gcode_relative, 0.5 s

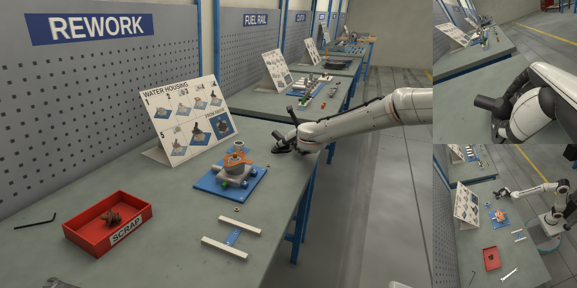R 601 -454 912, 71 -35 -62, -45 -90 -1, 27, tips 22 34 176, 21 100 178, 9 63 90, -14 59 80, -31 59 72. Base. Camera 349 588 1396, 44 -79 -43, -88 -48 0

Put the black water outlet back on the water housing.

G91 G1 X0.0 Y1.5 Z31.1 A0.0 B0.0 C0.0 S12.2
M100 (middle) 0.0 1.3 -1.0
